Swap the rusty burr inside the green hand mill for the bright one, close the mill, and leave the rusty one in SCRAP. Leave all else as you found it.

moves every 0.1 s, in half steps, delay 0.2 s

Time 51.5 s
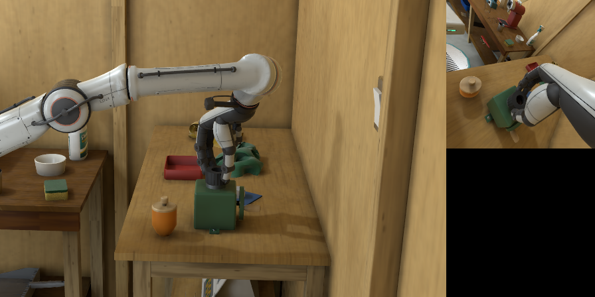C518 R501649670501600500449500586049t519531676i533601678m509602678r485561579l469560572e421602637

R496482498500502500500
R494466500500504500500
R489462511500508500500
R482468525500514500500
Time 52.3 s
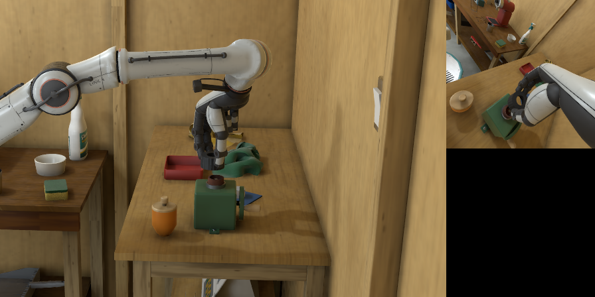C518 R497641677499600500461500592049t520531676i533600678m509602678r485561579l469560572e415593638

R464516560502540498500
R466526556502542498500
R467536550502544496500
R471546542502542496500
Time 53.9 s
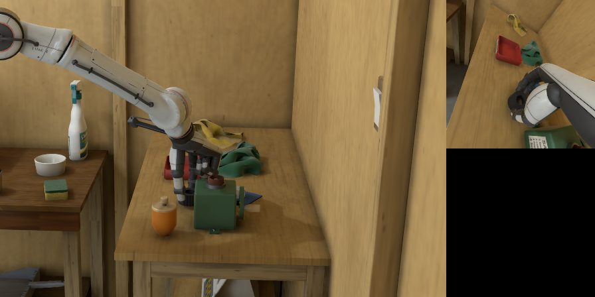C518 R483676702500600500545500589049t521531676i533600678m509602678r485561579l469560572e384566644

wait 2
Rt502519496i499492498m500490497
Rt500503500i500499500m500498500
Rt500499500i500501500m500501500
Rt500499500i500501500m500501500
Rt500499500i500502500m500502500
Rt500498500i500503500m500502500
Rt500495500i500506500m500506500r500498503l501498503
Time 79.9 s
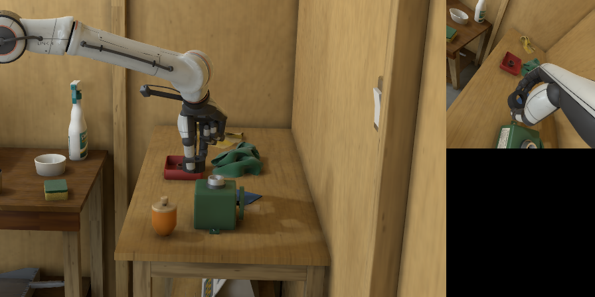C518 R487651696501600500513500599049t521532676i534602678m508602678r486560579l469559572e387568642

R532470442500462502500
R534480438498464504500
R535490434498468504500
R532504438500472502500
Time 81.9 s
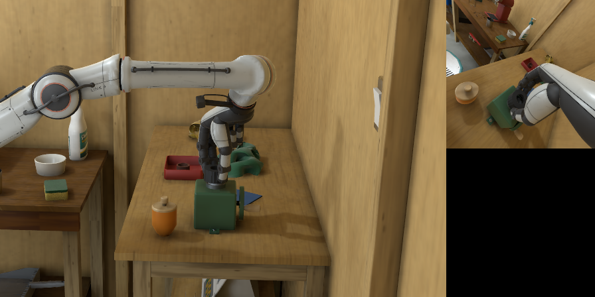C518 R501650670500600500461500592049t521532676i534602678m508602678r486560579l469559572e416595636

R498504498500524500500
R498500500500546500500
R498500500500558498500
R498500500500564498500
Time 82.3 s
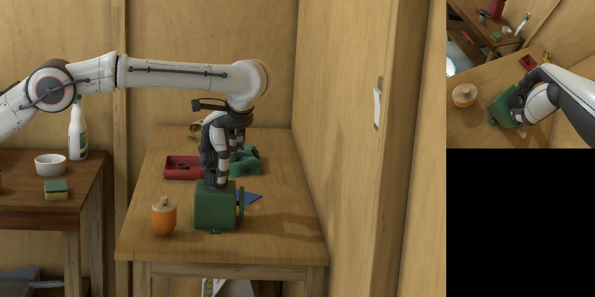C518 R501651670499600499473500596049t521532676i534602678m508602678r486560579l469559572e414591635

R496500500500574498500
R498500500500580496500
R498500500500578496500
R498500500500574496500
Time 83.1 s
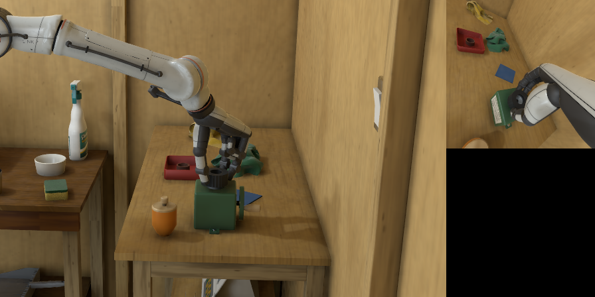C518 R501651670499600501568500574049t522531676i534602678m508601678r486560579l469559572e382564635

R498500500498548498500
R498500500498546498500
R498500500498546500500
R498500500498544500500
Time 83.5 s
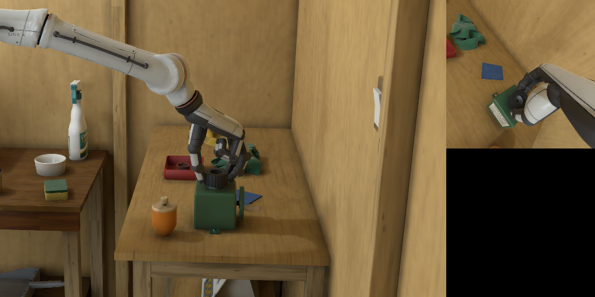C518 R501651670499600500593500537049t522532676i534602678m508601678r486560579l469559572e374561637

R500500500498546500500
R500500500498548500500
R500500500498550500500
R500500500498552500500
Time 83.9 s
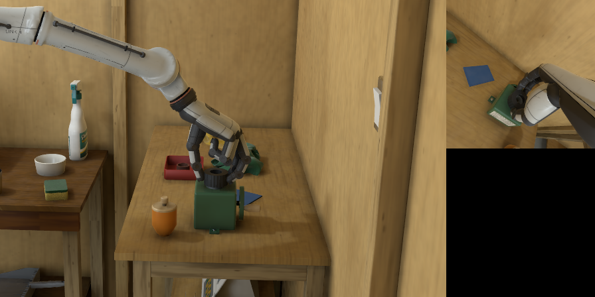C518 R501651670499600500600501508049t522531676i534602678m508601678r486560579l469559572e371560639

R500500498498552500500
R500500498498564500500
R500500498498578500500
R500498498498586502500
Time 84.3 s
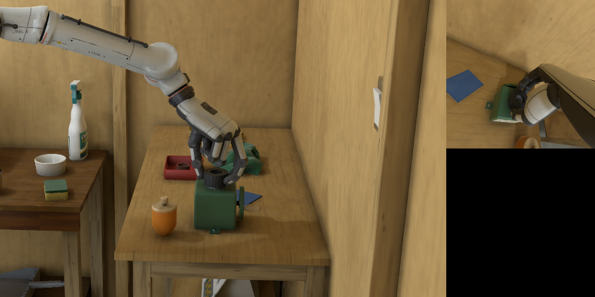C518 R501651670500600501593500464049t521531676i534602678m508601678r486560579l469559572e373561643

R500498498498588502500
R500498498498586502500
R500498498498580502500
R500498496500574502500
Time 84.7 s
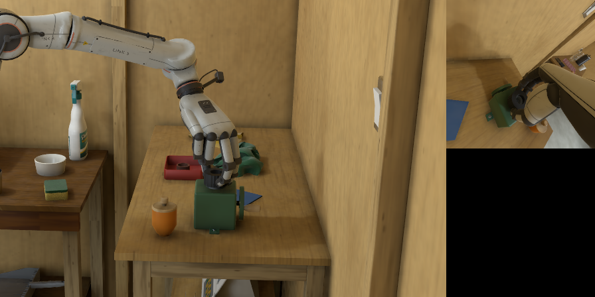C518 R501651670500600501559500420049t521531677i534601678m508601678r486560579l469559572e384567651

R500498496500564502500
R500494496500538502500
R498490496
R498490496
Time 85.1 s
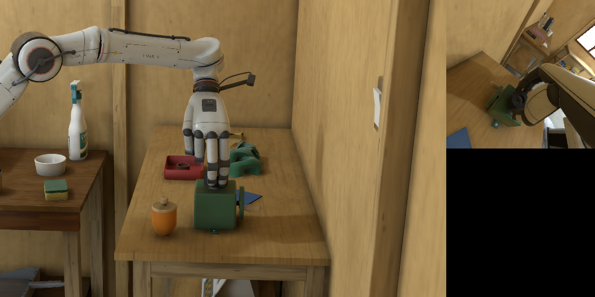C518 R501651670501600500504500400049t520531677i534601678m508601678r486560579l469559572e399581659

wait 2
R498492496t503523495i498490498m501489496
R498494496500502500500t501507499i499497499m500497499
Rt500499500i500501500m500501500
Rt500499500i500502500m499501500
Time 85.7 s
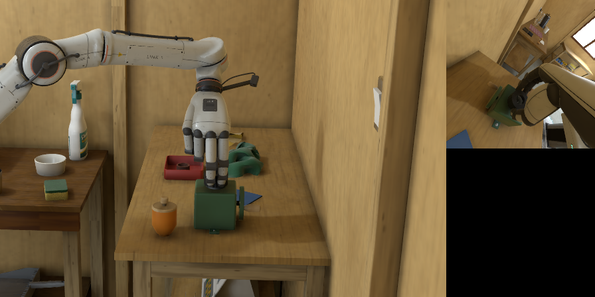C518 R501651670500600500502500400049t521531677i534601678m508601678r486560579l469559572e401583660

R498496498t500499500i500502500m500502500
R498498498500494500500t500499500i500503500m500503500
R498500498500470502500t500495500i500506500m500506500r500499502l500499502
R498498498500444502500t500495500r500499505l500498505
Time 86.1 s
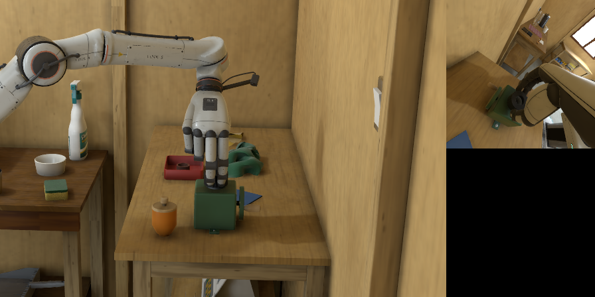C518 R501651670500600500501500400054t521528677i533603678m508603678r486560579l469559572e401583660

R496496500500430500500r500498505l501496506
R496496500502424498500t501499500m501501500r500498509l501498507
R496498500502420498500t501501500
R496498500502416498500r500500505l500500504
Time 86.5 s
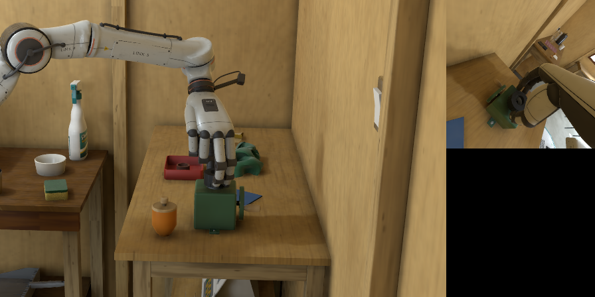C518 R501651670499600499536500407065t521523677i533609678m508609678r486559584l469557577e392574656

R496498500502412498500r500500503
R498496498502418498500r500500503l501500503
R498496498502432498500l501500502
R498496498504442498500l501500502
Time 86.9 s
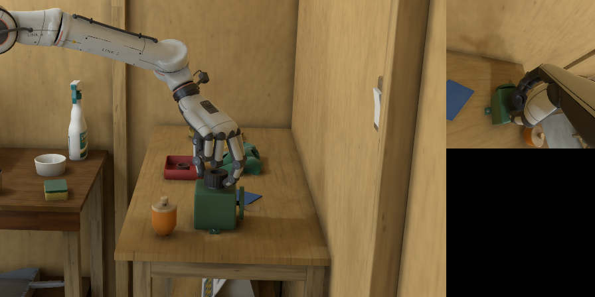C518 R501651670498600499580501440064t521524677i533609678m509609678r486557591l469556582e377563646

R496496498504446498500
R498496496502448498500
R498496498502452498500
R498498498502454498500
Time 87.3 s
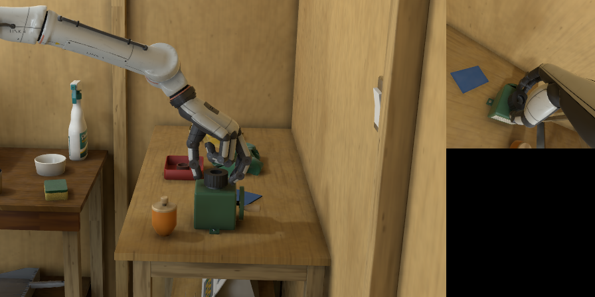C518 R501651671498600499599502487064t521524677i533609678m509609678r486557593l470556584e372560641

R498498498502454498500
R500498498504456500500
R500498498504454500500
R498498498502450500500
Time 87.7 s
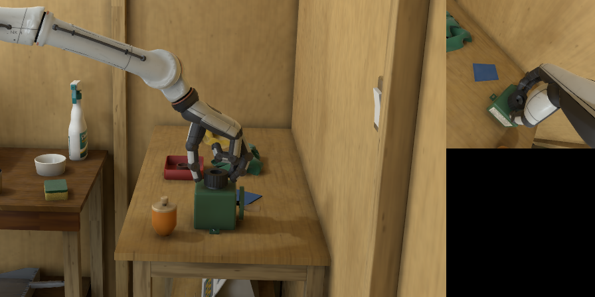C518 R501651670500600498596501529064t521524677i533609678m509609678r486557593l470556585e372560638

R498496498502450500500
R500498500502448500500
R500498500502440500500
R498498500502432502500
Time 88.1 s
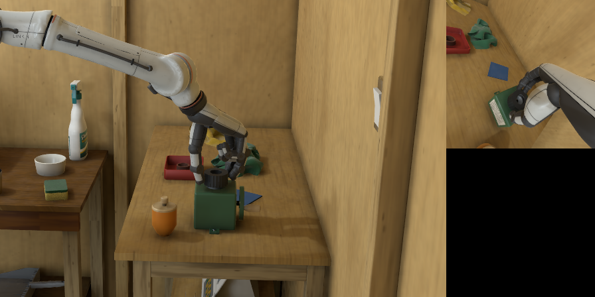C518 R501651670500600499579501561064t521524677i533609678m509609678r486557593l470556585e377562636

R498498498502428502500
R500500498502424502500
R500500498502420504500t500501500m500499500
R498500500502422504500t500506500i500495500m500494500
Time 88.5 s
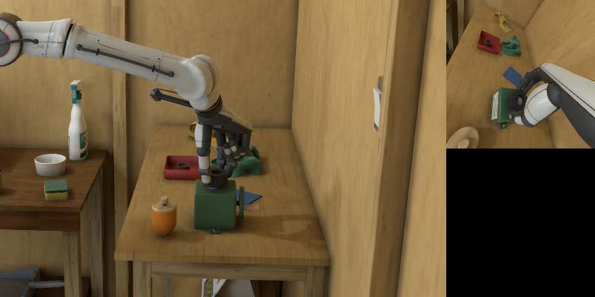C518 R501651670501600499540501591064t521524677i533609678m509609678r486557593l470556585e389568634

R498500500502432504500
R498498502502438504500t500505500i500495500m500494500
R498500502500448504500t500505500i500495500m500494500
R498500502500470504500t500500499i500495500m500499500
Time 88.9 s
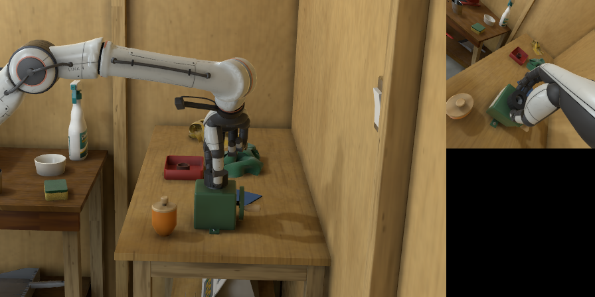C518 R501651670501600500484500599055t522528677i533605678m509604678r486557593l470556585e407583634

Rt500502499i500499500m500498499
Rt500510498i500497499m500496498r500500498l500500498
R496500498500508502500t501518497i499493498m500492497r500500496l501500496
R496500498500530500500t501522496i499491498m500490497r500500496
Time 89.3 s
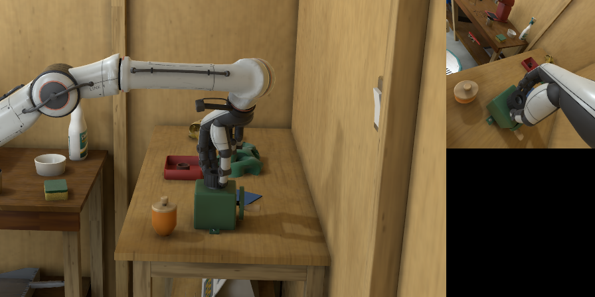C518 R501651670501600500461500592052t522528677i534603678m509602679r486557593l470556585e416594636

R496498500500550500500r500500496l501501496
R496498500500560498500r500500496l501501496
R498498500500568498500t503520496r500500496
R496498500500578498500r500501496l500501497
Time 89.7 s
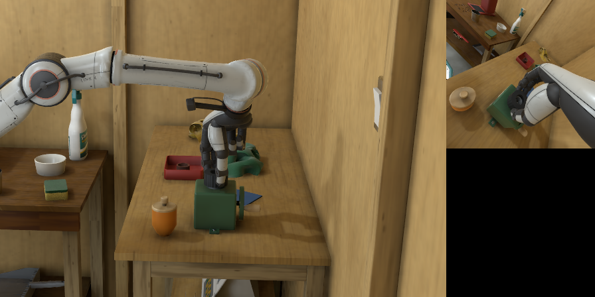C518 R501651670499600500475500597049t520531676i534602678m509601678r486557590l470556581e410586635

R496498500502582496500t504521496r499501496l500501497
R496498500500578496500
R496498500500574496500r499501497l500501497
R496498500500568496500
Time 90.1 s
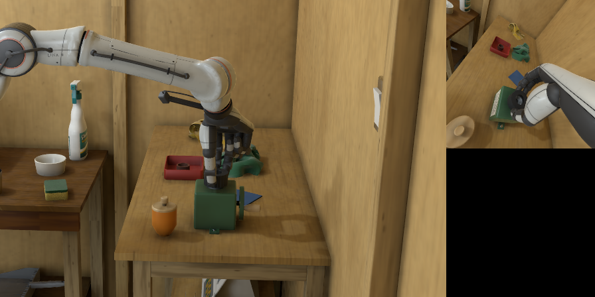C518 R501651670499600500536501593049t521531676i534602678m509601678r486558584l470558576e393570634

R496498502500560498500
R496498502500552498500t502520496r500502498l500501499
R496498502498550498500
R496498502498548498500
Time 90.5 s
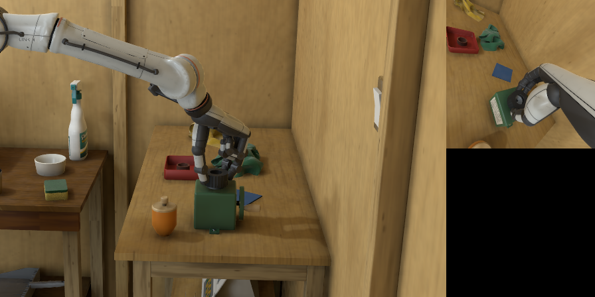C518 R501651670499600500577501563049t521531677i534602678m509601678r486558581l469559573e379563636

R498498502498546498500
R498498502498546498500
R498498502498546498500
R498498502500546498500
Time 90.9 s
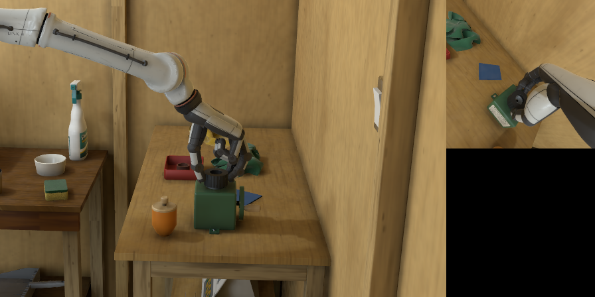C518 R501651670499600500594501535049t521531677i534602678m509601678r486560580l469560573e373560637

R498498502500548500500
R498498502498552500500
R498498502498554500500
R498498502498558500500
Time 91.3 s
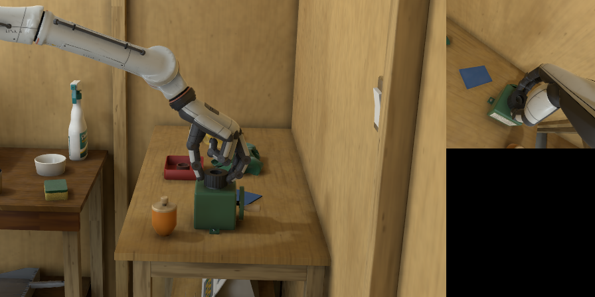C518 R501651670499600501600501496049t521531676i534602678m509601678r486560580l469560573e371560640

R500498502498570500500t504520496r499501499
R500498500498582500500
R500496500498586500500
R500496502498586500500
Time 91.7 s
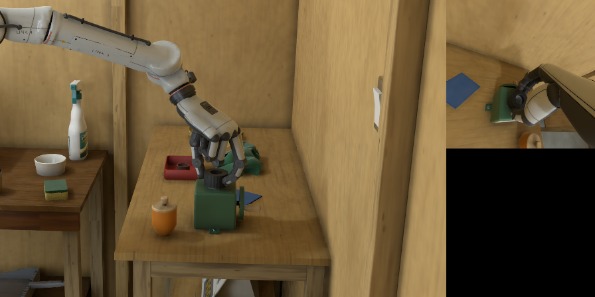C518 R501651670499600501587501451049t521531677i534602678m509601678r486560580l469560573e375562645

R500496500498582502500
R500496500498576502500
R500496500498572502500
R500496500500556502500t502510498i499496499m500495499
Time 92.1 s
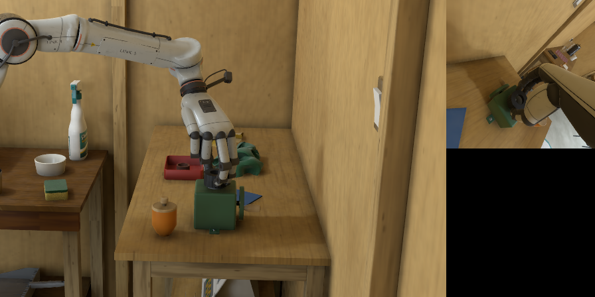C518 R501651670500600501540500408049t522531677i534602678m509601678r485560579l469560573e389572654

R500496498500526500500t500499500i500499500m500499500
R500496498500508500500i500501500m500501500
Rt501499500i500502500m500502500
Rt501499500i500502500m500502500
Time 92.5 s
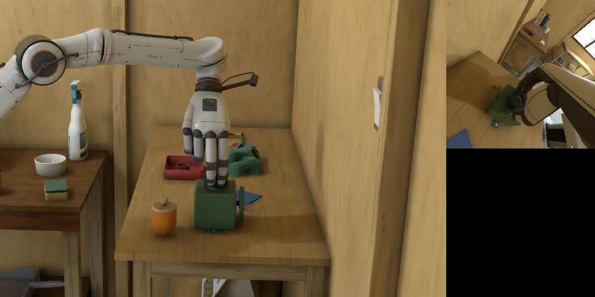C518 R501651670500600500502500400050t521531677i534602678m509602678r485560579l469560573e401583659

Rt501497500i500503500m500502500
Rt500494500i500505500m500506499r500500504l501497503
Rt500496500i500504500m500505500r500498505l500498504
Rr500497510l501497508
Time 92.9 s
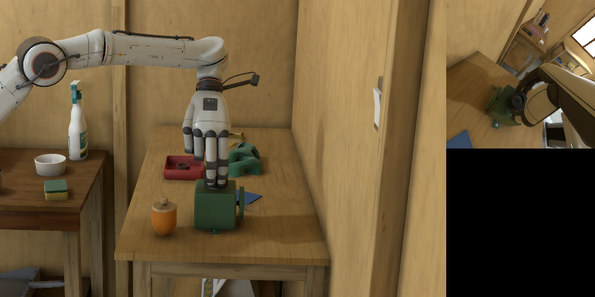C518 R501651670500600500501500400055t522528677i534605678m509604678r485560579l469560573e401583660

R498498498500484500500l501499505
R498498498500454500500r500500505
R496498498500434500500r500500503l501500502
R496496500500426498500r500500503l501500502
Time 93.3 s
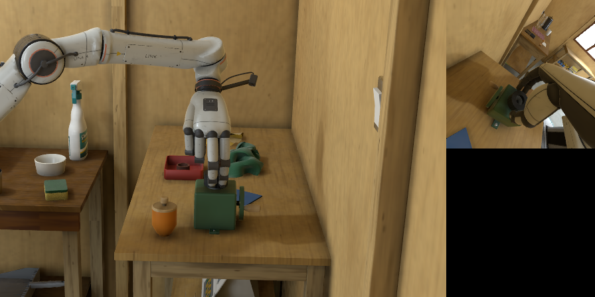C518 R501651670499600500511500401064t522524677i534609678m509609678r485557589l469556580e400582659

R498496500500422498500r500500503l501500502
R498496498502418498500r500500502l500500502
R496498498502414498500l500500502
R496496498502414498500
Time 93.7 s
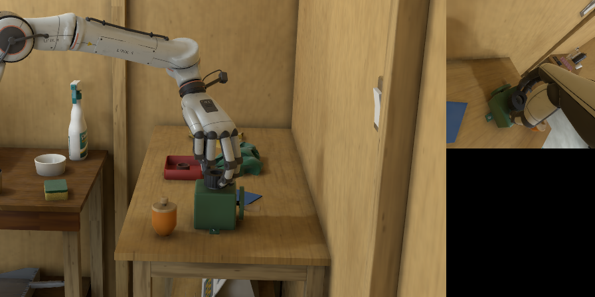C518 R501651671499600499563500422064t522524677i534609678m509609678r486558593l470556583e386569652

R496496498502424498500l501499501
R498496498502436496500
R498498498502444496500
R498496498502446498500
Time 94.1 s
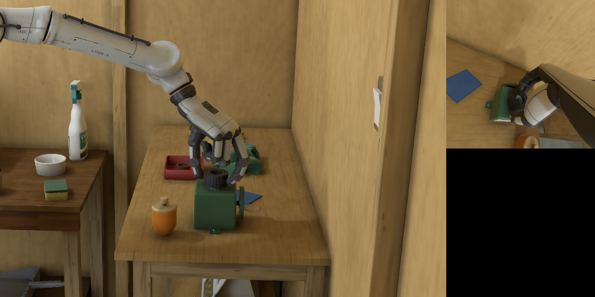C518 R501651670498600499594501466064t522524677i534609678m509609678r486558593l469556584e374561644

R498496496502450500500
R500496496502454498500
R500498498504456498500
R498498498502454500500
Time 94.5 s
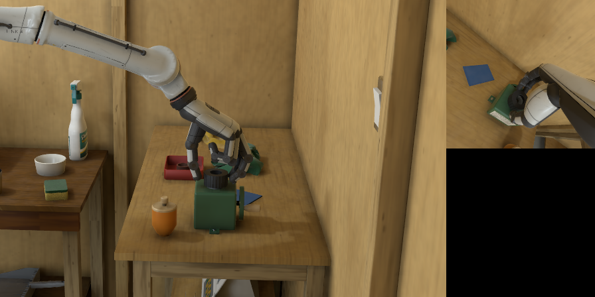C518 R501651670499600499599501511064t522524677i534609678m509609678r486557593l470555584e371560639

R498498496502452500500
R498498498502452500500
R500496498502452500500
R500496498504450500500
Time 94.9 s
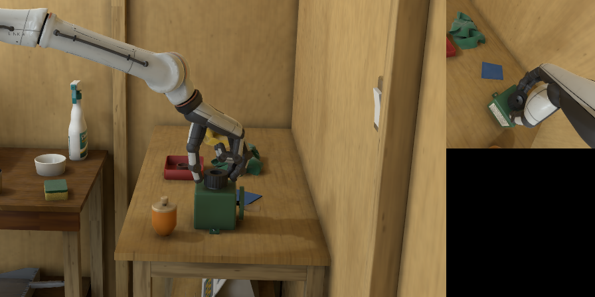C518 R501651670499600499589501545064t522524677i534609678m509609678r486557593l470555584e374561637

R500498498504444500500
R498500498502436500500
R498500498502430502500
R498498500502424502500
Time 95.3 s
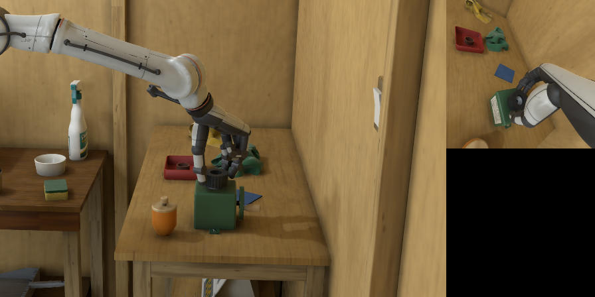C518 R501651670500600499564501577064t522524677i534609678m509609678r486557593l470555584e381564635

R500498498502422502500
R500498498502420502500t500504500i500497500m500496500
R498500498500428504500t500505500i500495500m500494500
R498502500500438504500t500505500
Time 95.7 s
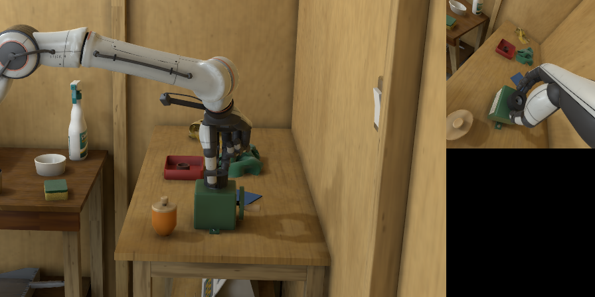C518 R501651670501600500511500599064t522524677i534609678m509609678r486557593l470555584e396573634

R498500502500440504500t500504500i500495500m500494500
R498500502500458504500t499504500i500496500m500494500
Rt499499500i500495500m500499500
R496500498500496502500t500505499i500499500m500498499
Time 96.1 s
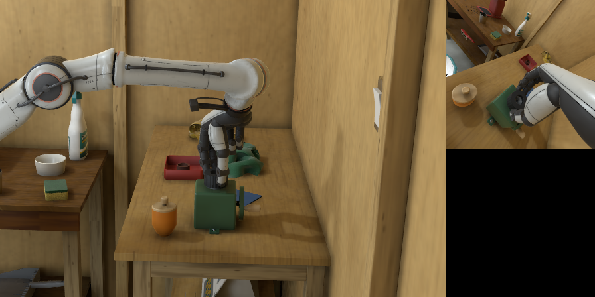C518 R501651670501600500464500593053t522528677i534603678m509602678r486557593l470555584e412590635

R496500498500500502500t501513498i499496499m500495498r500500496l501501497
R498500498500518502500t502521496i499492498m500491497l501501496
R498500500500542500500t502521496m500490497r500500496
R496498500500558498500t502521496i499491498m500490497r500500496l501501496
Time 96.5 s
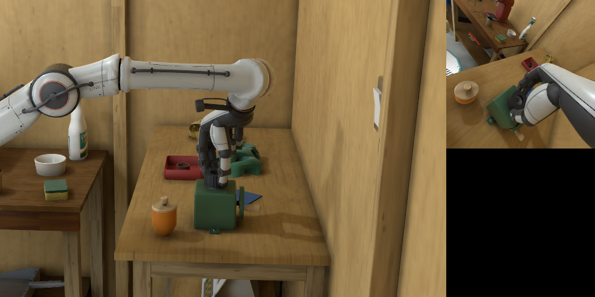C518 R501651670500600500463500593051t521529677i534602678m509601678r486557592l470556583e415594636

R496498500500564498500r500501496
R498498500500572498500r500501496l501501497
R498498498500580498500r500501496l500501497
R496498498500580496500
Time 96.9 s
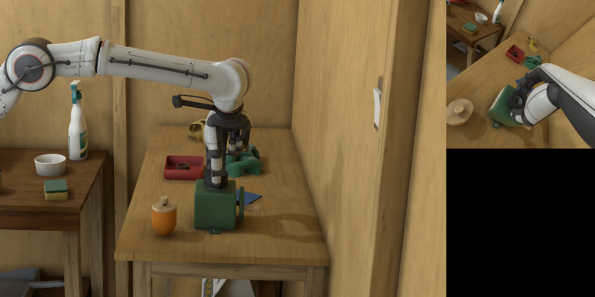C518 R501651670499600499506501600050t521530676i534601678m509601678r486558587l470557578e404580634

R496498500500576496500r500501496l500501497
R496498500500574496500
R496498500500564496500t503521496r500501497l500501497
R496498500498554496500
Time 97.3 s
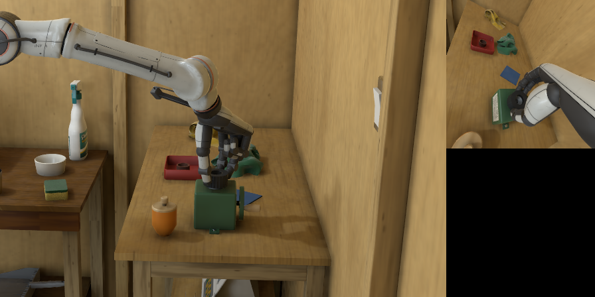C518 R501651670498600500560501580050t521530677i534601678m509601677r486559582l469558575e387567634

R496498500498550498500r499502498
R496498500498550498500
R496498500498548498500
R496498502498546498500
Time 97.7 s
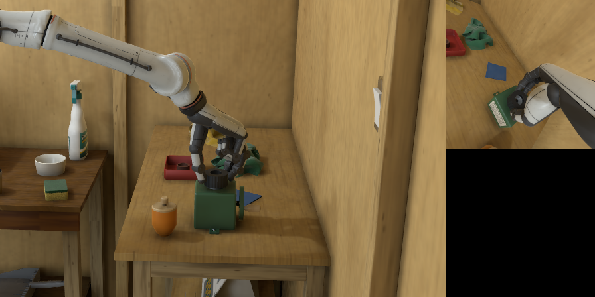C518 R501651670499600500588501548050t522530677i534602678m509601678r486560580l469559572e376561636

R498498502500546500500
R498498502500546500500
R496498502498546498500
R498498502498550498500
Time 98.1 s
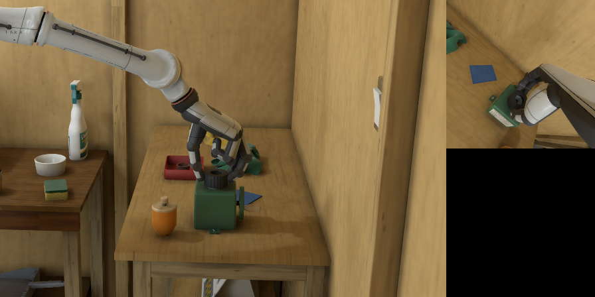C518 R501651670499600501599501514050t522530677i534602678m509601678r486560580l469559572e371560638

R498498502498552500500
R498498502498554500500
R498498502498564500500
R500498502498578500500
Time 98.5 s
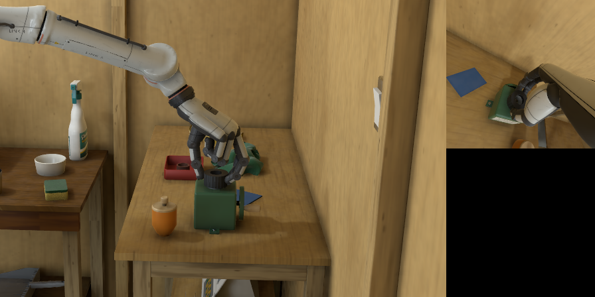C518 R501651670500600501597501476050t522530677i534602678m509601678r486560580l469559572e371560641

R500498500498586500500
R500496500498586502500
R500496500498584502500
R500496500498578502500
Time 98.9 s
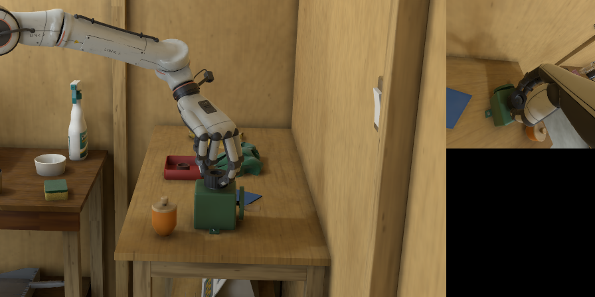C518 R501651670500600501573500431050t522530677i534602678m509601678r486560580l469559572e380565648

R500496500498574502500
R500496500498568500500t502515497i499493499m499492498
R500496500500542500500t501505499i500498499m500497499
R500496498500516502500t500499500i500501500m500501500
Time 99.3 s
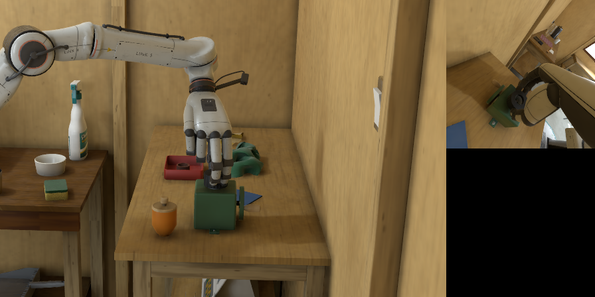C518 R501651670500600500514500401050t522530677i534602678m509601678r485560580l469559572e395577657

Rt500498500i500501500
Rt501498500i500502500m500502500
Rt501498500i500502500m500502500
R498498498t501495500i500505500m500506500r500499502l500499502
